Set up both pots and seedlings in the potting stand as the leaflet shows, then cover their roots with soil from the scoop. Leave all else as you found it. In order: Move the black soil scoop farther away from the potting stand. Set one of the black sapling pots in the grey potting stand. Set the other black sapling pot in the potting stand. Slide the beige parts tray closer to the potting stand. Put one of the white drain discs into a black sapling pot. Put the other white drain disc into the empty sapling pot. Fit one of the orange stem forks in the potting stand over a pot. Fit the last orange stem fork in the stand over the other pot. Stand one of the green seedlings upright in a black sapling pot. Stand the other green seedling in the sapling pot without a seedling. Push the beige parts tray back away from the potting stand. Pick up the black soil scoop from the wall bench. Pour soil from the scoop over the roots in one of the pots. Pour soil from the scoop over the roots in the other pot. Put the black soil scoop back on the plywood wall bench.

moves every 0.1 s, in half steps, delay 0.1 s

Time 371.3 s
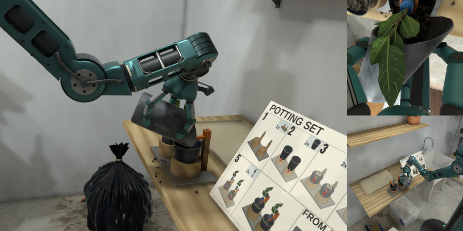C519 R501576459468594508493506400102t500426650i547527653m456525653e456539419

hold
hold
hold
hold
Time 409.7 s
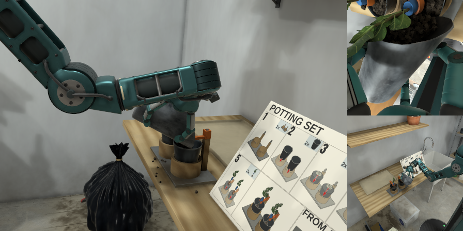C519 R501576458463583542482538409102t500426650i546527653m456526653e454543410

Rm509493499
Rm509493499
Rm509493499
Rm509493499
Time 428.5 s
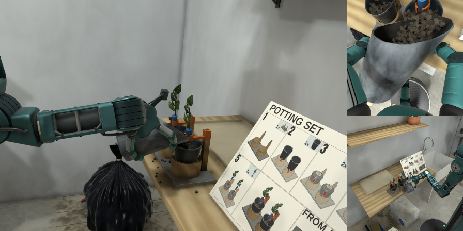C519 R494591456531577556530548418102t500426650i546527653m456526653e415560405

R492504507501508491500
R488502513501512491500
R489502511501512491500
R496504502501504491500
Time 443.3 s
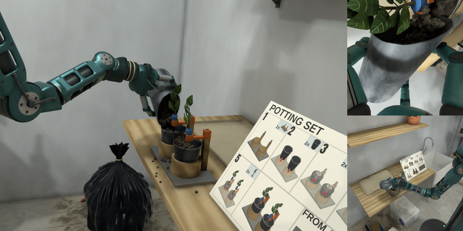C519 R494576514544570557415553500102t500426650i546527653m456525653e417556427

hold
hold
hold
hold
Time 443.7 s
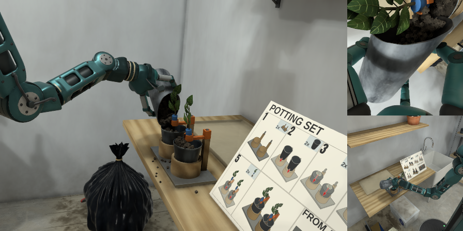C519 R494576513544570557415553500102t500426650i546527653m456525653e417556427

hold
hold
hold
hold
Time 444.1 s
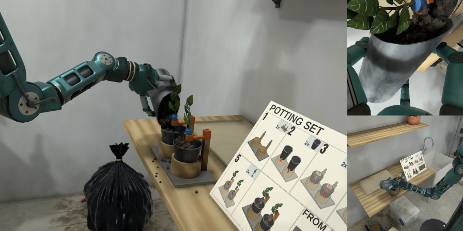C519 R494576513544570557415553500102t500426650i546527653m456525653e417556427

hold
hold
hold
hold
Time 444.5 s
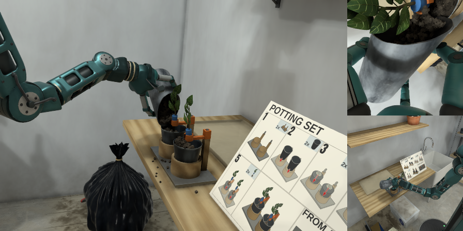C519 R494576513544570557415553500102t500426650i546527653m456525653e417556427

hold
hold
hold
hold
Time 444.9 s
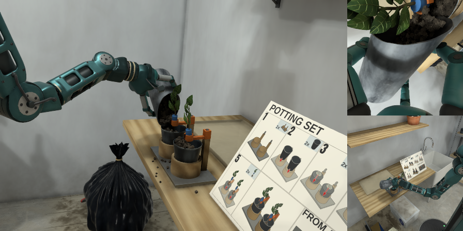C519 R494576513544570557415553500102t500426650i546527653m456526653e417556427

hold
hold
hold
hold
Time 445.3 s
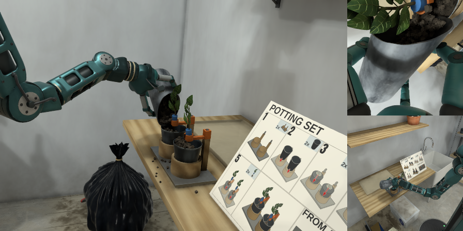C519 R494576513544570557415553500102t500426650i546527653m456525653e417556427

hold
hold
hold
hold
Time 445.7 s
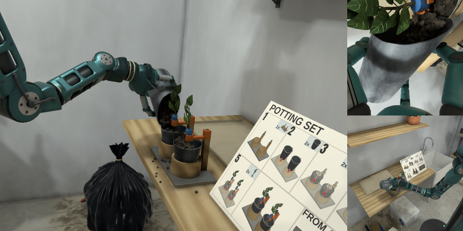C519 R494576513544570557415553500102t500426650i546527653m456525653e417556427

hold
hold
hold
hold
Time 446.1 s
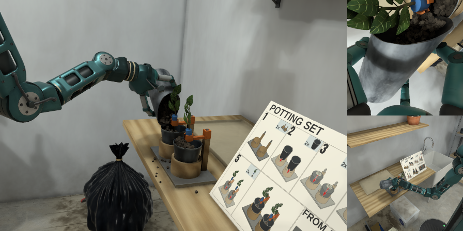C519 R494576513544570557415553500102t500426650i546527653m456526653e417556427

hold
hold
hold
hold
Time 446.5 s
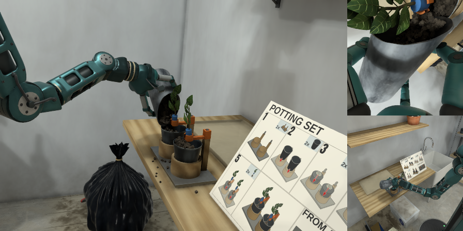C519 R494576513544570557415553500102t500426650i546527653m456525653e417556427

hold
hold
hold
hold
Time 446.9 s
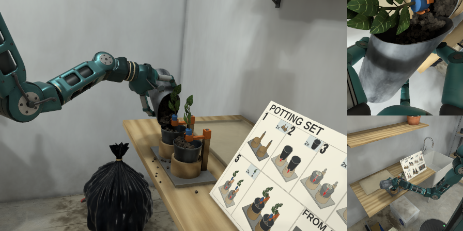C519 R494576513544570557415553500102t500426650i546527653m456525653e417556427

hold
hold
hold
hold
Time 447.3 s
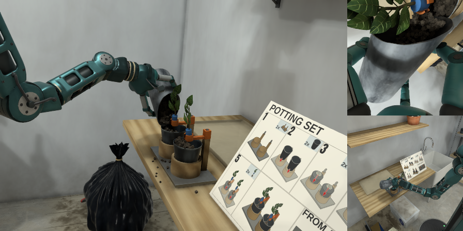C519 R494576513544570557415553500102t500426650i546527653m456525653e417556427

hold
hold
hold
hold
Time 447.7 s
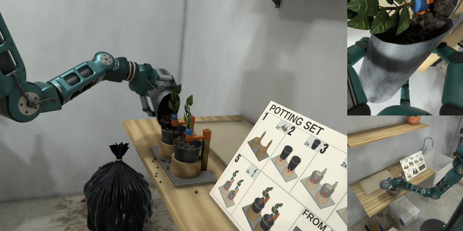C519 R494576513544570557415553500102t500426650i546527653m456525653e417556427

hold
hold
hold
hold
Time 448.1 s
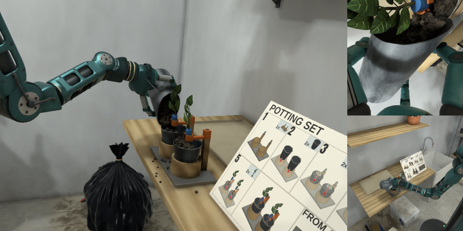C519 R494576513544570557415553500102t500426650i546527653m456526653e417556427

hold
hold
hold
hold
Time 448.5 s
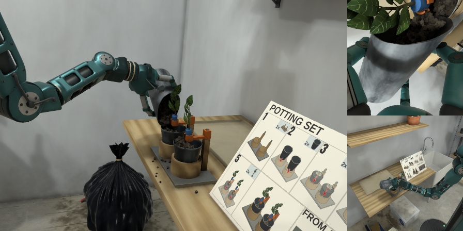C519 R494576513544570557415553500102t500426650i546527653m456525653e417556427

hold
hold
hold
hold
